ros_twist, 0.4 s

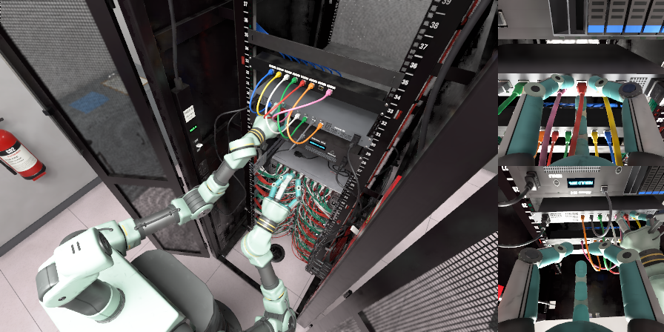R 592 -130 1304, 92 5 39, -24 85 46, 26, tips 0 -21 146, 18 11 146, -18 11 146. L 784 34 1384, 100 0 0, 0 87 -50, 26, tips 0 21 147, 18 -9 147, -18 -11 147. Base. Camera 126 -322 1965, 50 40 -77, 60 -80 -2

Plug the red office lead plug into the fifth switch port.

right_twist: {linear: {x: 0.000, y: 0.000, z: 0.000}, angular: {x: 0.00, y: 0.00, z: 0.00}}
right_gripper: {position: 0.026}
right_thumb: {thumb_x: 0.000, thumb_y: 0.000, thumb_z: 0.000}
right_index: {index_x: 0.000, index_y: 0.000, index_z: 0.000}
right_middle: {middle_x: 0.000, middle_y: 0.000, middle_z: 0.000}
left_twist: {linear: {x: 0.001, y: 0.001, z: 0.004}, angular: {x: 0.00, y: 0.00, z: 0.00}}
left_gripper: {position: 0.021}
left_thumb: {thumb_x: 0.000, thumb_y: -0.010, thumb_z: 0.000}
left_index: {index_x: -0.007, index_y: 0.003, index_z: -0.002}
left_middle: {middle_x: 0.009, middle_y: 0.007, middle_z: -0.002}
cmd_vel: {linear: {x: 0.000, y: 0.000}, angular: {z: 0.000}}
